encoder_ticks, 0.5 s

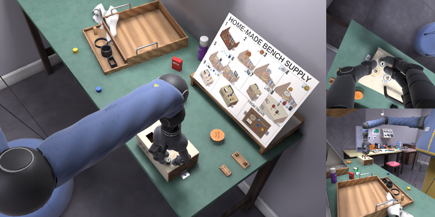R joints 100 56 -115 98 -73 3 -10, 751 -451 113, -1 0 -100, -78 62 0, 18, tips 0 -21 177, 15 20 178, -15 20 178. Torso joints 747. Base. Camera 608 -993 1159, 13 58 -80, 98 -22 0
3189,2680,741,3167,1212,2084,1937,18,0,-21,177,15,20,178,-15,20,178,747,0,0,2048

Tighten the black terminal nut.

3223,2669,688,3172,1243,2101,1320,18,0,-21,176,15,20,178,-15,20,178,747,0,0,2048
